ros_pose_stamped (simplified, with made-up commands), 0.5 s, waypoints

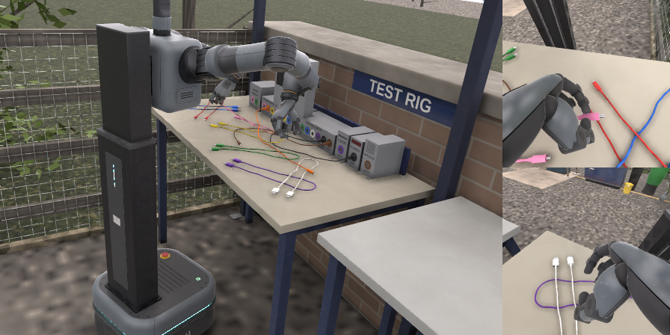R 280 -439 991, 4 -47 -88, -97 19 -14, 18, tips 17 22 108, 26 70 109, 6 44 75, -13 40 67. L 542 229 908, 6 47 -88, 92 33 24, 0, tips 17 -33 108, 25 -55 109, 6 -45 64, -14 -43 57. Base. Camera -994 -1365 1568, 69 60 -41, 68 -73 7
right_pose: {position: {x: 0.2801, y: -0.4386, z: 0.9910}, orientation: {x: 0.606, y: -0.758, z: 0.200, w: 0.136}}
right_gripper: {position: 0.0184}
right_thumb: {thumb_x: 0.0171, thumb_y: 0.0219, thumb_z: 0.1075}
right_index: {index_x: 0.0261, index_y: 0.0702, index_z: 0.1086}
right_middle: {middle_x: 0.0056, middle_y: 0.0435, middle_z: 0.0753}
right_ring: {ring_x: -0.0131, ring_y: 0.0400, ring_z: 0.0667}
left_pose: {position: {x: 0.5424, y: 0.2294, z: 0.9079}, orientation: {x: -0.538, y: -0.807, z: -0.218, w: 0.108}}
left_gripper: {position: 0.0001}
left_thumb: {thumb_x: 0.0166, thumb_y: -0.0331, thumb_z: 0.1076}
left_index: {index_x: 0.0246, index_y: -0.0545, index_z: 0.1093}
left_middle: {middle_x: 0.0056, middle_y: -0.0448, middle_z: 0.0636}
left_ring: {ring_x: -0.0135, ring_y: -0.0426, ring_z: 0.0566}
base: {forward: 0.0000, left: 0.0000, turn_left: 0.000}

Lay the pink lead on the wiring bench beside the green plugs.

right_pose: {position: {x: 0.2798, y: -0.4387, z: 0.9911}, orientation: {x: 0.606, y: -0.758, z: 0.201, w: 0.136}}
right_gripper: {position: 0.0185}
right_thumb: {thumb_x: 0.0171, thumb_y: 0.0218, thumb_z: 0.1083}
right_index: {index_x: 0.0264, index_y: 0.0702, index_z: 0.1086}
right_middle: {middle_x: 0.0056, middle_y: 0.0435, middle_z: 0.0754}
right_ring: {ring_x: -0.0130, ring_y: 0.0400, ring_z: 0.0666}
left_pose: {position: {x: 0.5233, y: 0.3133, z: 0.9354}, orientation: {x: -0.522, y: -0.817, z: -0.217, w: 0.115}}
left_gripper: {position: 0.0002}
left_thumb: {thumb_x: 0.0183, thumb_y: -0.0389, thumb_z: 0.1048}
left_index: {index_x: 0.0241, index_y: -0.0498, index_z: 0.1070}
left_ring: {ring_x: -0.0134, ring_y: -0.0429, ring_z: 0.0572}
